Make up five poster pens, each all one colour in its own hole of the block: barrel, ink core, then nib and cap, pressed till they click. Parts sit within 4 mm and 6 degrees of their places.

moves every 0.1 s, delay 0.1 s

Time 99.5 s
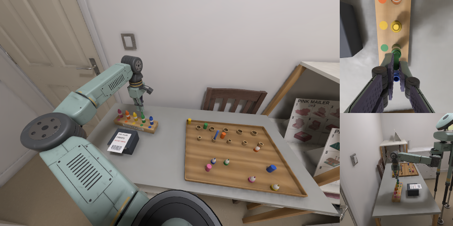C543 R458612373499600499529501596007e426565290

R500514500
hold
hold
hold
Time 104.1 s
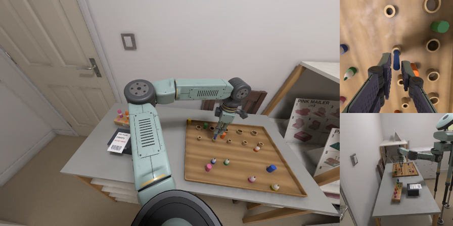C543 R564619341500600500529500596015e475557325

R500500500500500500492
hold
hold
hold
hold
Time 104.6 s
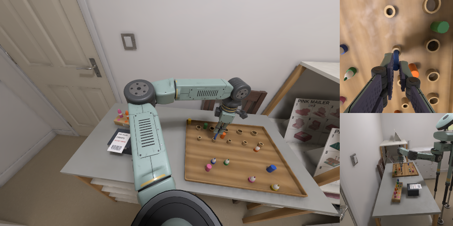C543 R564619341500600500529500596008e475557325

hold
hold
hold
R500487500
R499472500
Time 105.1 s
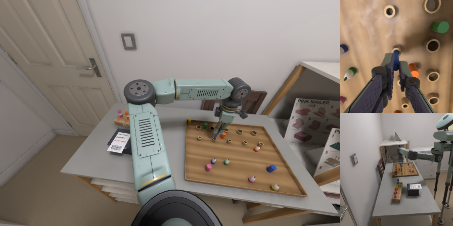C543 R564619341500600500529500596008e475556324

R494460502
R486457504
R472465508
R459475512
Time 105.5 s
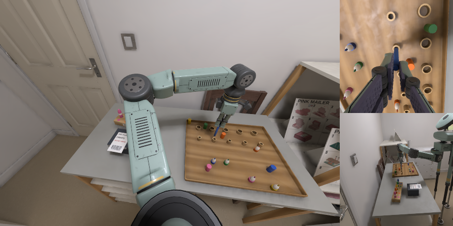C543 R560602342500600501529499596008e470549320

R452484514
R450489514
R449493515
R450494515
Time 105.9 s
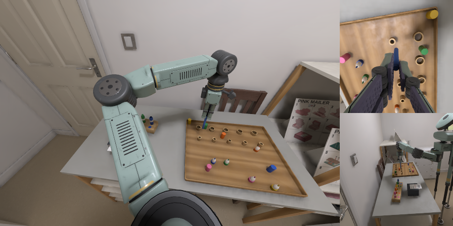C543 R540596348501600501529499596008e455549313

R450494514
R450494514
R450495514
R450495515
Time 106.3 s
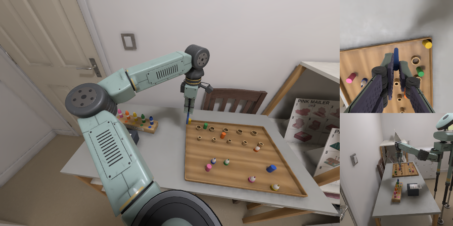C543 R518593355501600500529499596008e443552304

R449494515
R451494514
R450494514
R449495515
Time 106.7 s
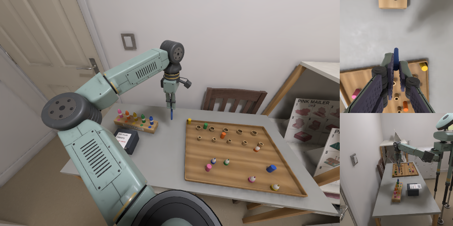C543 R497591361501600500529500596008e435554297

R450496515e490495485
R452498514e493489485
R461501511500500501500e495493489
R473505507
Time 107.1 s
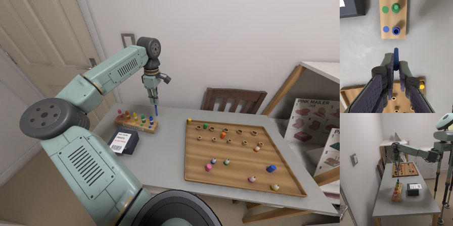C543 R475589367501600500529500596008e431552291

R486505504
hold
hold
hold
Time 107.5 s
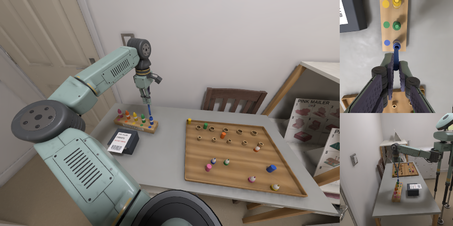C543 R470591369500600500529500596008e431552291

hold
R501507501
R501513501
R501516501
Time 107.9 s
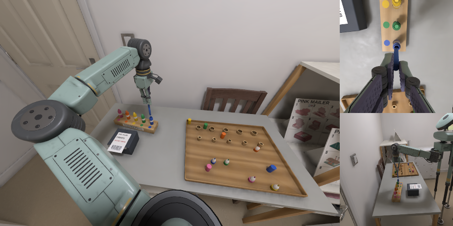C543 R471593369500600500529500596008e430554291

R501516500
R500527500
R500538500
R500544500
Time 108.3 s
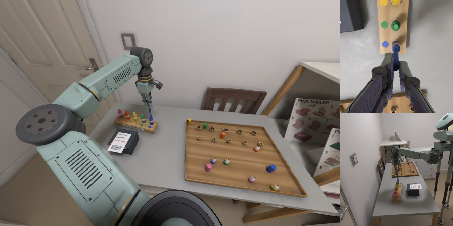C543 R471602369500600500529500596008e428559291

R500542500
R500528500
R500514500
hold
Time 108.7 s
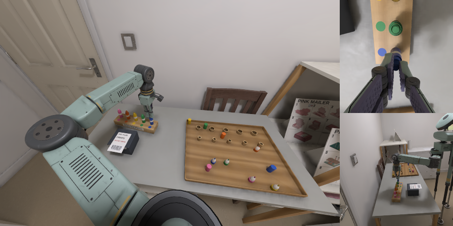C543 R471617369500600500529500596008e427565291

hold
hold
hold
R500500500500500500520
hold
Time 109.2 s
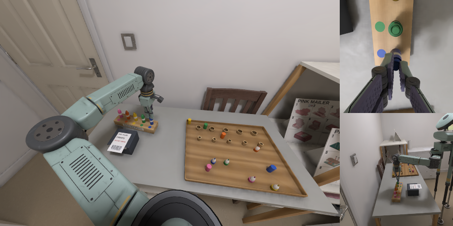C543 R471617369500600500529500596008e427565291

hold
hold
hold
hold
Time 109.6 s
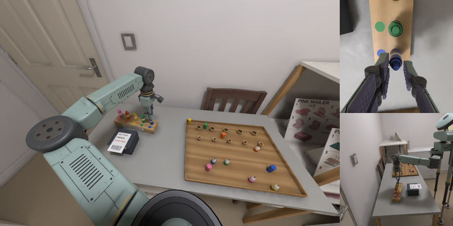C543 R471618369500600500529500596028e427565291

hold
hold
hold
R502487499
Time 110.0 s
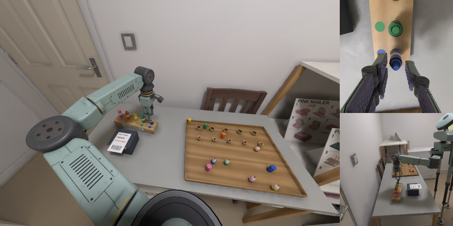C543 R471618369500600500529500596028e427565291

R507475495
R521474486500499500500
R535481477500499500503
R543490472500499500500
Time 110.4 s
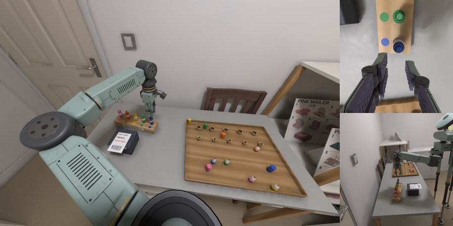C543 R479608363500600500528500596029e428560290

R544498471499498500500
R546503470
R546506470500499499500
R547507470500499499500
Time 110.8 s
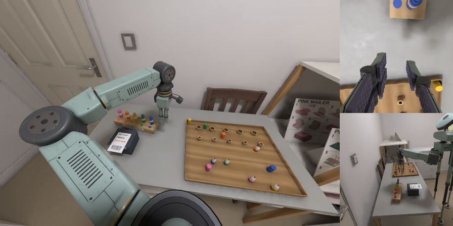C543 R498608351500600500526500596031e430557292

R546507470499498499500
R546506470499498500500
R546506469
R546506470500499499500
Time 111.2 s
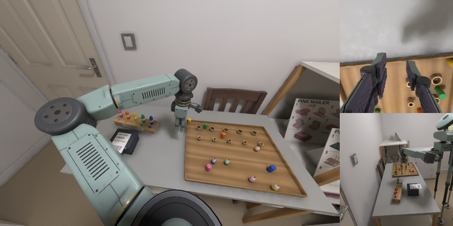C543 R518611338499600500524500597031e436554299

R546507470500498499500
R545507471
R545506471499498499500
R546506470e534502527
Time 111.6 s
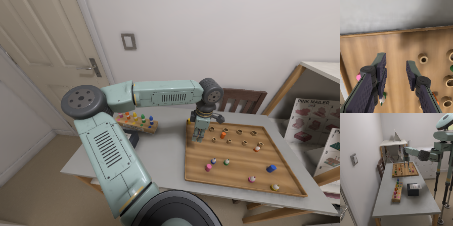C543 R537614325500600500522500598031e448551308

R547506470500499499500e539510531
R546507470500499500500e543507529
R545506471500498500500e545498523
R545506471500498499500e548493518
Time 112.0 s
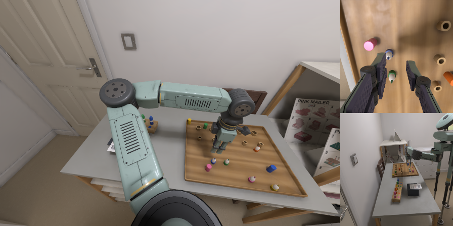C543 R556617312499600500519500598031e467552320

R546506470e551496516
R546507470500499499500e554510518
R546508470500498500500e557513516
R545509471e555507510
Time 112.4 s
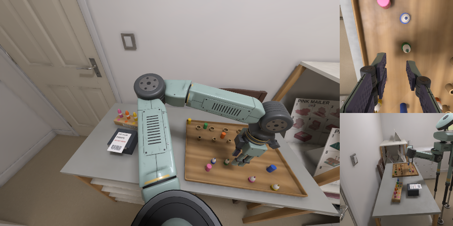C543 R576620299499600500517500599031e491553327

R543511472500499499500
R533513478
R522514486
R510509494
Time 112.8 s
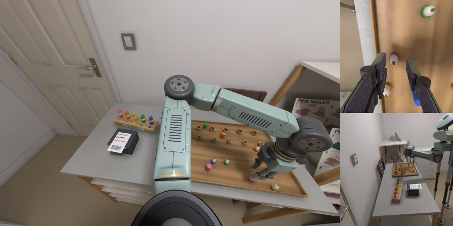C543 R590625289499600500516500599031e509555328

hold
hold
hold
hold
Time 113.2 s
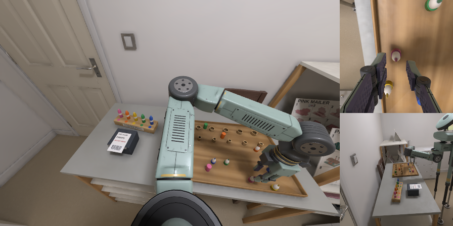C543 R591626289500600500516500599031e510555328

R500517500
R500532499500500500491
R500531499
R500519500
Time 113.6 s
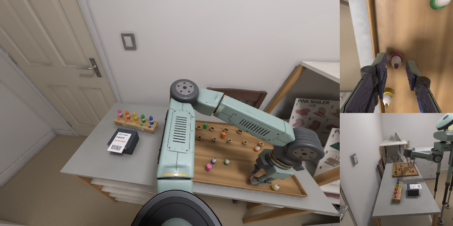C543 R591635288500600500516500599025e511559329

R500508500
hold
hold
R499500500500500500486
hold
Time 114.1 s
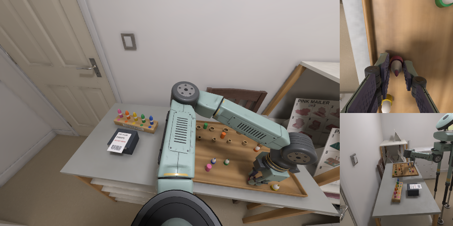C543 R591637288500600500516500599022e512561329

hold
hold
hold
hold
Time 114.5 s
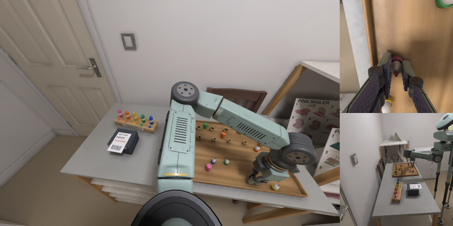C543 R591637288500600500516500599015e511561329

hold
hold
hold
hold
R498486502
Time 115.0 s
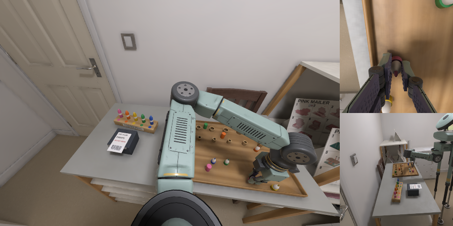C543 R591637288500600500516500599014e511561329

R494472504
R481466510
R467468518
R457475524499501500500
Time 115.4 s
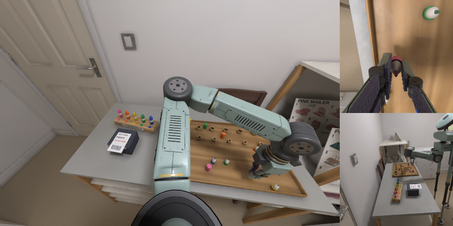C543 R583625293501600500516499599014e500554328

R453484525
R450491527500501501500
R449494527500501501500
R450495527500502501500
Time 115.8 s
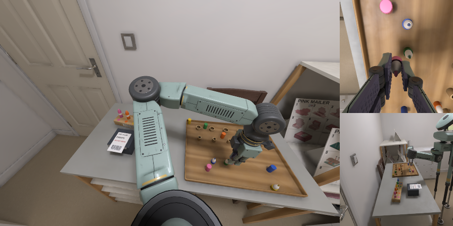C543 R562619304501600500518500598014e474555324

R451496527e446511480
R449496528500501501500
R449496528
R449496528500501501500
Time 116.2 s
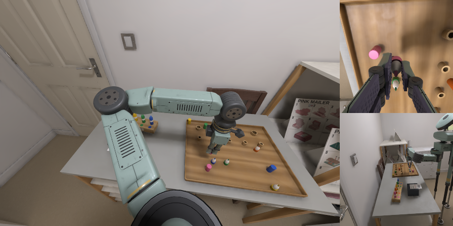C543 R541618316501600499519500598014e451559313

R450496528
R450495528500501501500
R451496527501502501500
R450496527
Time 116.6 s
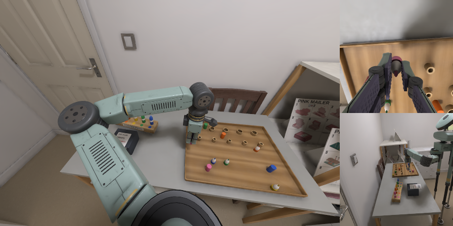C543 R520616328500600500521500598014e434564300

R450496527500501500500
R450495528500501500500
R451496528
R450496528500501501500e488490477
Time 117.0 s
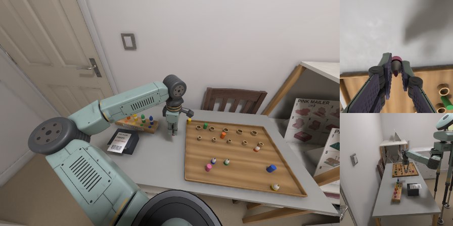C543 R498614340501600500523500597014e425567289

R451496527e491487480
R450495527501501501500e493493484
R450495527501502501500e494502489
R449495528
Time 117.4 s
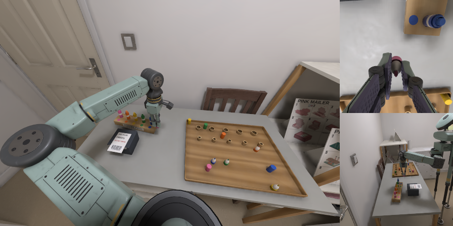C543 R477612351500600500525500597014e422565282

R450495528
R451496527500501500500
R451496527
R452496527501501501500
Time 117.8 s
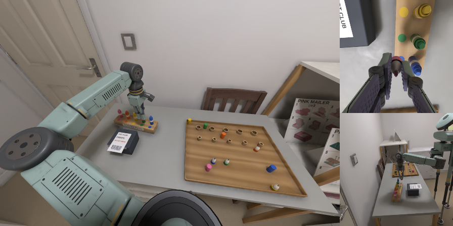C543 R456610363501600499526501596014e421565282

R451496528
R450496529501502501500
R450496529
R451497528
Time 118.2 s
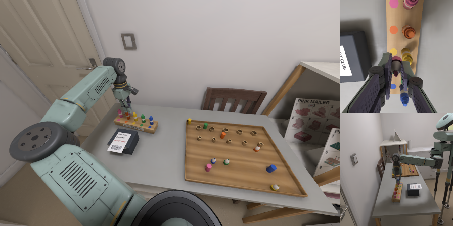C543 R434608375501600499528500596014e425565287

R453499527501501501500
R462503522
R474506517
R487504510
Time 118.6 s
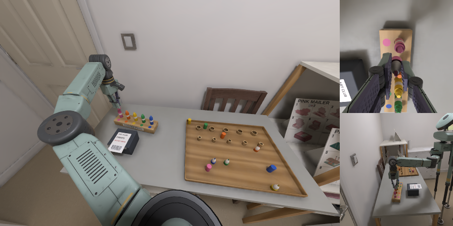C543 R418609384501600500529500596014e431565297

hold
R501500501
hold
R501502501
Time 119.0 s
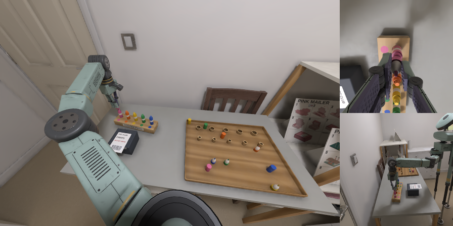C543 R417609385500600500529500596014e432565297

R502507502
R502513502
R501516501
R500515500
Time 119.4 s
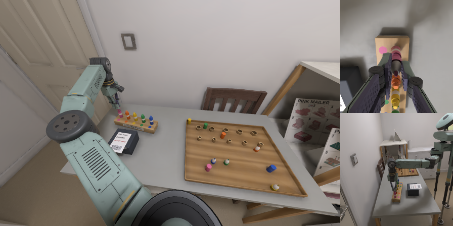C543 R417614386500600500529500596014e431567298

R500512500
R500510500
R500512500
R500514500
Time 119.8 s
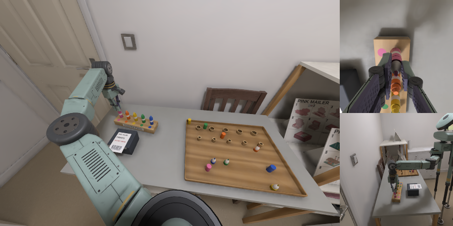C542 R417616386500600501529499596014e430569298

R500515501
hold
hold
hold
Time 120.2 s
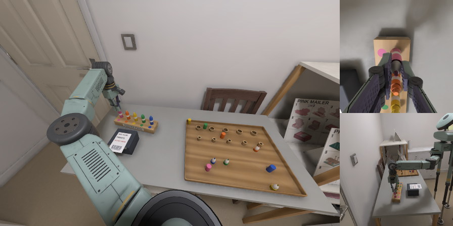C542 R417616386500600501529500596014e430569298

R500508500
R500504500
R500502501
R501501501499500500516
hold
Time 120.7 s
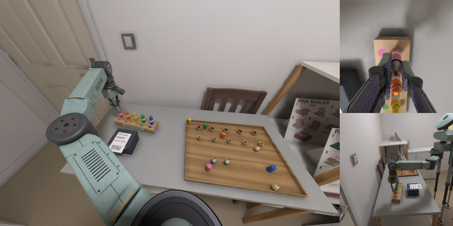C543 R417616386500600500529500596014e431568298

R500501500500500500500
hold
hold
hold
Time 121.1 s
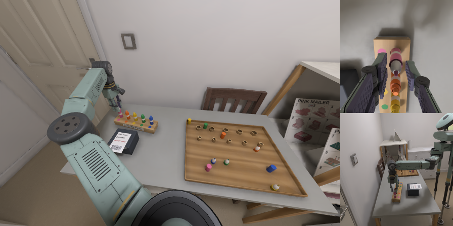C543 R417616386500600500529500596030e431568297

hold
hold
R500486500
R502471500
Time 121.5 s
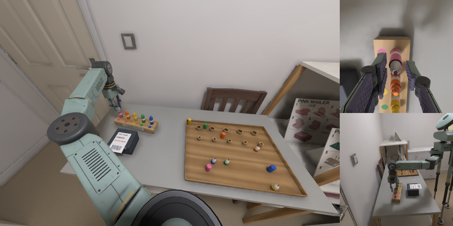C543 R417616386500600500529500596030e431568298

R508458498
R517458495
R532468491
R546482487
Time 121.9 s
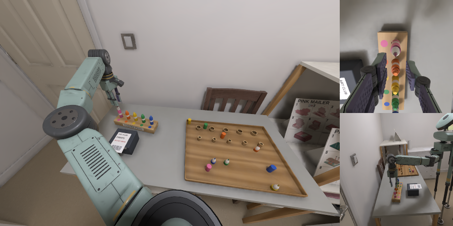C543 R422599384500600500529500596030e432559296

R552495485
R554502484e493492486
R555506484e496491490
R554508484e498495495
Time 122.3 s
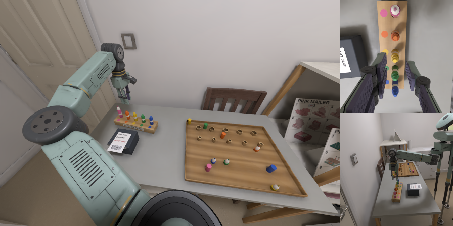C543 R444597378499600500529500596030e429556290

R554509485e499499498
R553509485
R555508485
R555508485
